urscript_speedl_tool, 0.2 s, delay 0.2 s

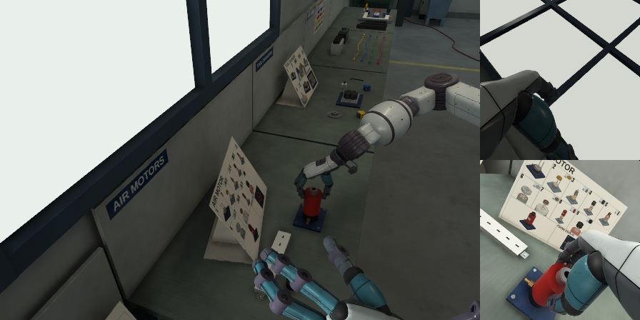R 261 873 1005, 0 100 -1, -98 0 22, 57, tips 21 18 153, 34 96 155, 9 96 155. L 84 402 330, -51 -17 84, 75 39 53, 119, tips 21 14 152, 30 -130 154, 6 -130 154. Base. Camera 1003, -1 58 82, 100 2 0

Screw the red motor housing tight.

speedl(in_tool([0.000, 0.003, 0.001, 0.00, 0.02, 1.98]), a=5) # right
rq_move(165) # right
set_thumb([0.000, 0.000, 0.000]) # right
set_index([0.000, 0.000, 0.000]) # right
set_middle([0.000, 0.000, 0.000]) # right
speedl(in_tool([0.000, 0.000, 0.000, 0.00, 0.00, 0.00]), a=5) # left
rq_move(0) # left
set_thumb([0.000, 0.000, 0.000]) # left
set_index([0.000, 0.000, 0.000]) # left
set_middle([0.000, 0.000, 0.000]) # left
set_base([0.000, 0.000, 0.00])
